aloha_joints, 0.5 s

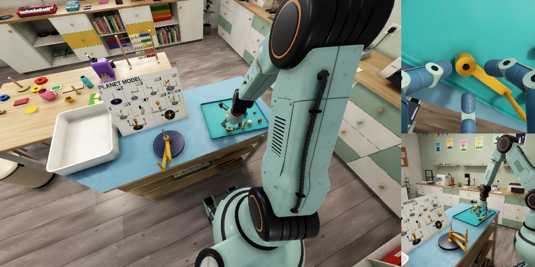R joints 18 23 126 10 13 64, 392 -136 66, 17 -6 -98, -3 -100 6, 42, tips 0 -29 146, 25 15 147, -25 15 147. Torso joints 271. Base. Camera 36 186 705, 48 -19 -86, -36 -93 0
[0.314, 0.406, 2.201, 0.178, 0.222, 1.116, 0.30, 0.000, -0.029, 0.146, 0.025, 0.015, 0.147, -0.025, 0.015, 0.147, 0.271, 0.000, 0.000, 0.000]

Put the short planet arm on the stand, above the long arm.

[0.313, 0.521, 2.140, 0.195, 0.226, 1.100, 0.30, 0.000, -0.029, 0.146, 0.025, 0.014, 0.147, -0.025, 0.015, 0.147, 0.271, 0.000, 0.000, 0.000]
